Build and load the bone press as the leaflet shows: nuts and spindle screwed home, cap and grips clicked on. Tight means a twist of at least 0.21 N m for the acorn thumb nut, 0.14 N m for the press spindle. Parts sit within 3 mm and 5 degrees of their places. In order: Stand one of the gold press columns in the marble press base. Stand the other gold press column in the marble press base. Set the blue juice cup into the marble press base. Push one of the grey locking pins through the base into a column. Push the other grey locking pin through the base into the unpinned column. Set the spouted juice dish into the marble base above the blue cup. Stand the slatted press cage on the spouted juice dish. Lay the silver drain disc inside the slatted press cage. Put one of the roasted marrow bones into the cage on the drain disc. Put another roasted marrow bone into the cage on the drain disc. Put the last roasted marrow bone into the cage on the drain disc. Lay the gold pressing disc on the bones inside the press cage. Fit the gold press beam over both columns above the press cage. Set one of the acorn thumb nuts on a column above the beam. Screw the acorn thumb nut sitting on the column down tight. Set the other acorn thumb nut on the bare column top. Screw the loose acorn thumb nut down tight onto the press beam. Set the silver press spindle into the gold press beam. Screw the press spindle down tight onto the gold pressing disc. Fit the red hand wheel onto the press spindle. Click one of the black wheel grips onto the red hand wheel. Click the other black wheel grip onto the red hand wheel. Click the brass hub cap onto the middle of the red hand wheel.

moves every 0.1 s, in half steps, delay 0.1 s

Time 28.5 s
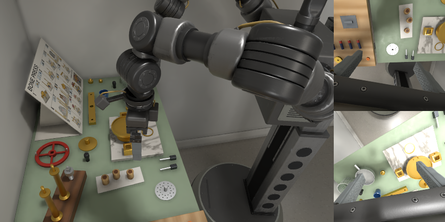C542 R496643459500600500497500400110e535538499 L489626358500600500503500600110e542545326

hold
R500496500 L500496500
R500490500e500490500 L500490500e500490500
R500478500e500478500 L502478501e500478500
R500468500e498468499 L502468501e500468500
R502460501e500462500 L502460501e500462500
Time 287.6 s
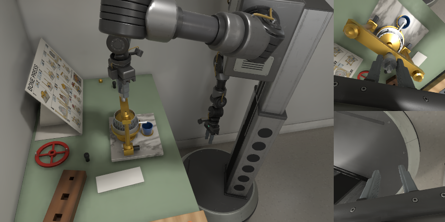C542 R584797514493597477470519593040e588667540 L468644431500600500542500409029e481547378

L499500502500608500500
L499500502500606500500
L499500502499608502500e502486508
L499500502499610502500
L498500503499610502500
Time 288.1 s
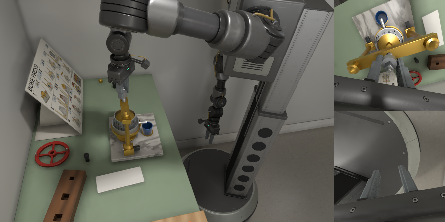C542 R584797514493597477470519593040e588667541 L468644431500600500446500416029e481545379

L498500503500608500500e501486510
L498500503500608500500
L500500504499608502500e498506499
L500500504499608502500
L500500504500608500500
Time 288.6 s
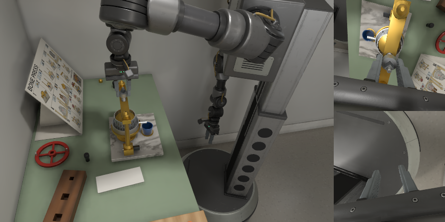C542 R584797514493597478470519593040e588667541 L468645431500600500400500500029e481544380

L500500504500608500500
L500500504500608500500
L500500504500604500500e498504499
L501500503500590500500
L501500503500566500500
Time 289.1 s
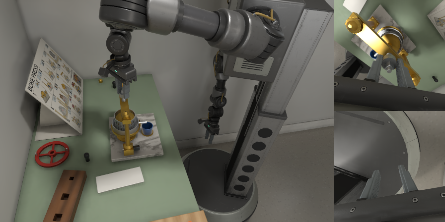C542 R584797514493597477469519593040e588667541 L468645431500600500441500581029e481544380

L501500503500536500500
hold
L501500503500502500500
hold
L501500503500500500510
L501500503500500500509
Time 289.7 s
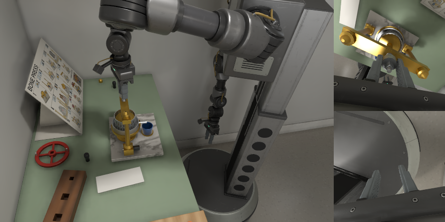C542 R584797514493597477470519593040e588667541 L468645431500600500455500589029e481544380

hold
hold
L500500500500494500500
L500500500500474500500
L500500500500450500500
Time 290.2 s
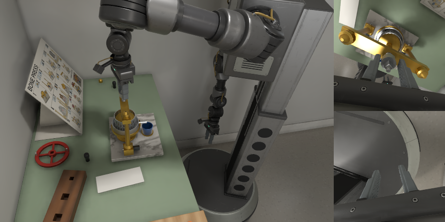C542 R584797514493597477470519593040e588667541 L468645431500600500452500588038e481544381

L500498500500424500500
L500500500500404500500
L501500498500394500500
L501500498502392501500e501508491
L500500500502394501500
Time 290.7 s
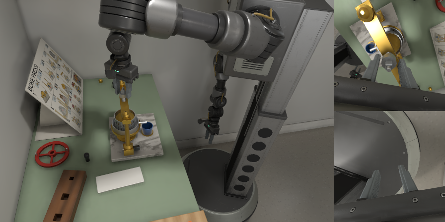C542 R584797514493597477470519593040e588667541 L468645431500600500404500526038e481547379

L500500500500392500500
L502500501500392500500
L500500500500392500500
L500500500500394500500e498506499
L500500500500392500500
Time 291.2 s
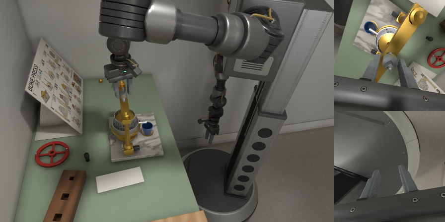C542 R584797514493597477469519593040e588667541 L468645431500600500425500433038e480550377

L502500501500392500500
L500500500500392500500
L498500499500392500500e500502496
L500500500500394500500
L502498501500394500500
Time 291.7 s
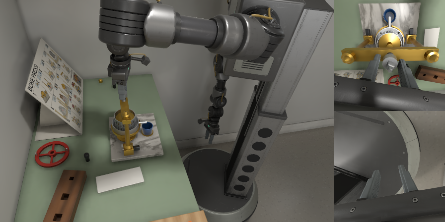C542 R584797514493597477470519593040e588667541 L467645431500600500517500401038e480552377

L502500501500394500500e501494503
L501500498500392500500e501486506
L500500500500392500500
L500500500500392500500
L498500499500392500500e499508497
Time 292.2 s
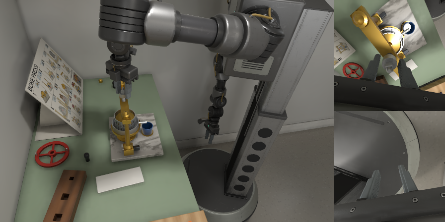C542 R584797514493597477469519593040e588667540 L468645431500600500592500460038e480553377

L498500499500394500500e500500500
L500500500500392500500e501488506
L502498501500392500500
L502498501500398500500e500500500
L500500500500414500500
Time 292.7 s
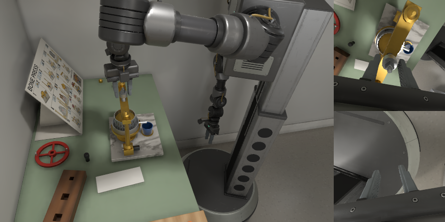C542 R584797514493597477470519593040e588667541 L468645431500600500583500555038e480552377

L500502500500434500500
L500500500500462500500
hold
hold
L500500500502502501462
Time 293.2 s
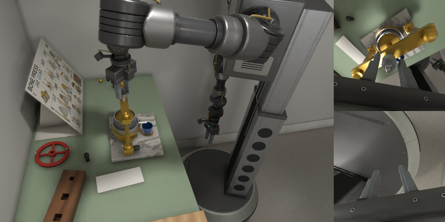C542 R584797514493597477470519593040e588667541 L468645431500600499554501584038e480553377

hold
L501500498500500500500
hold
L502500501500504500500
L502500501500524500500
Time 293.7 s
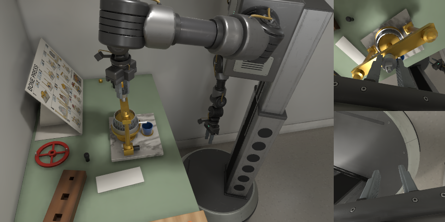C542 R584797514493597477470519593040e588667541 L467645431499600500555500583029e480553376

L500500500498550499500
L500502500498578499500e500486507
L500502500500596500500
L501502498500604500500
L501502498498606499500
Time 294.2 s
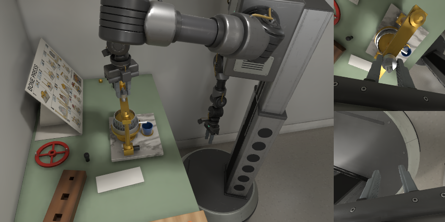C542 R584797514493597477469519593040e588667540 L468645431500600500594500535029e480551377

L500502500498608499500e500488507
L500502500500608500500
L500502500500608500500
L498502499500608500500e501488506
L498502499500606500500
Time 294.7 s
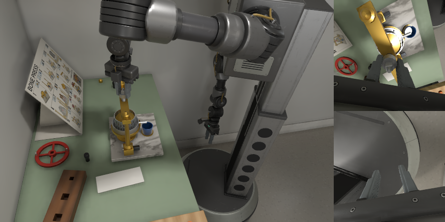C542 R584797514493597477469519593040e588667541 L468645431500600500580500440029e481548378

L498502499499608502500
L498502499499608502500
L497502501499608502500e501486510
L497502501499608502500
L499502502499606502500
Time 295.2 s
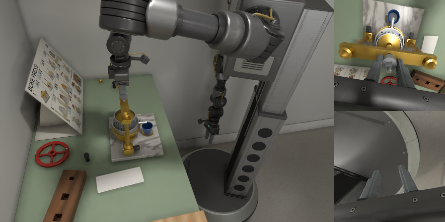C542 R584797514493597477469519593040e588667540 L468646431500600500493500400029e481546379

L499502502499608502500
L499502502500608500500
L499502502500608500500e499504502
L499502502499608502500
L499502502500606500500
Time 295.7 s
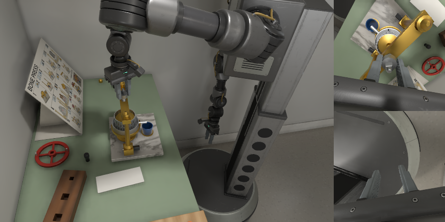C542 R584797514493597477470519593040e588667541 L468646431500600500412500452029e481545380

L499502502500608500500
L499502502500608500500e499502502
L501502503500608500500e498508496
L501502503500608500500
L501502503500604500500
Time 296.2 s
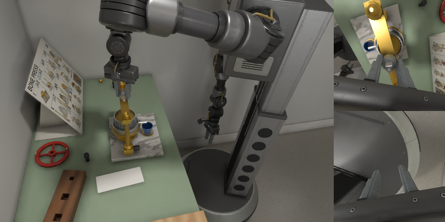C542 R584797514493597477469519593040e588667540 L468646431500600500412500547029e481545380

L501502503500588500500
L501500503500564500500
L501500503500538500500
hold
hold
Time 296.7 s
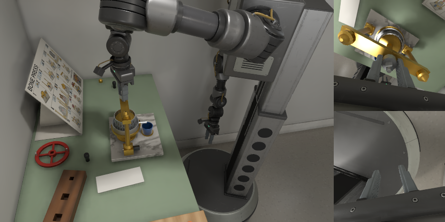C542 R584797514493597477470519593040e588667540 L467647431500600500455500589029e481545381

hold
L502500501500498500510
L502500501500498500509
hold
L500500500500500500500
L500500500500486500500
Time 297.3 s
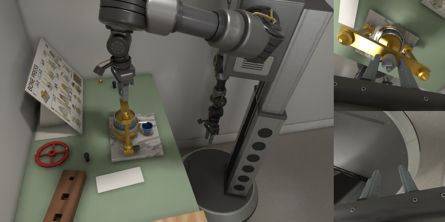C542 R584797514493597477470519593040e588667540 L468647431500600500454500589038e481545381

L500500500500462500500
L500500500500436500500e500502496
L500500500500412500500
L500500500500398500500
L500500500502394501500
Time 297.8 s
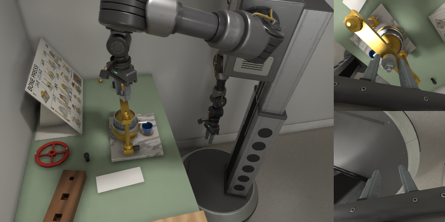C542 R584797514493597477470519593040e588667541 L468647431500600500415500553038e481547380

L501500498502392501500e500510493
L501500498500394500500
L500500500500392500500
L499500502500392500500e498508499
L500500500500394500500
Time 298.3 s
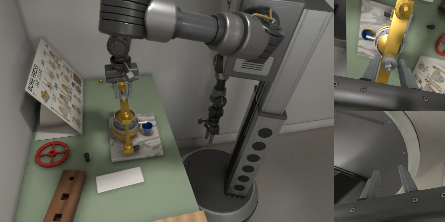C542 R584797514493597477469519593040e588667541 L468647431500600500406500466038e480549378

L500500500500392500500
L500500500500392500500
L500500500500392500500e499508497
L500500500500392500500
L500500500500394500500
